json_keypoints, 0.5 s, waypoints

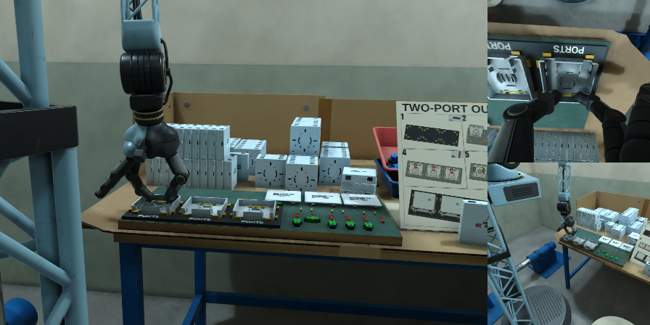R 497 202 56, 23 9 -97, -36 93 0, 24, tips 0 -25 176, 30 124 158, 0 22 177, -30 125 157. Base. Camera -257 -421 339, 86 46 -21, 47 -88 1
{"arm": {"points": [469.4, 191.1, 172.2, 504.8, 181.5, 55.9, 489.1, 222.3, 55.9], "thumb": [0.0, -25.4, 175.7], "index": [30.3, 123.5, 158.1], "middle": [0.0, 21.6, 177.4], "ring": [-30.3, 124.8, 156.9]}, "base": [0.0, 0.0, 0.000]}

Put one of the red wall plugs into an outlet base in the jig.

{"arm": {"points": [470.7, 189.1, 192.5, 505.6, 177.1, 76.0, 489.9, 220.8, 76.0], "index": [30.3, 125.3, 156.2], "middle": [0.0, 24.2, 177.9], "ring": [-30.3, 124.4, 157.5]}}
